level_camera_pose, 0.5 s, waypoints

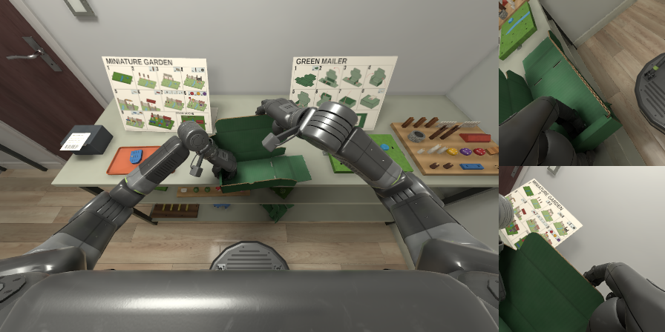R 55 354 365, -16 93 34, -40 -37 84, 83, tips 15 -2 124, 24 96 125, 6 96 125, -10 41 66, -22 39 59. L -100 560 316, -22 97 -2, -97 -22 -6, 11, tips 15 -31 124, 23 -58 125, 6 -57 123, -10 -44 55, -22 -42 51. Base. Head 0 55. Camera 1382, 0 84 55, 100 0 0
R514588341484593534460463584083t500500500i500500500m500500500r500500500l500500500 L475640329478597498403478494011t500500500i500500500m500500500r500500500l500500500 B500500500 E500500

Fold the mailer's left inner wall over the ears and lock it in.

R514588341484593534460463584082i499500500 L476636329488599499401488494031t500509500i501488501m500489502r500504506l501502505
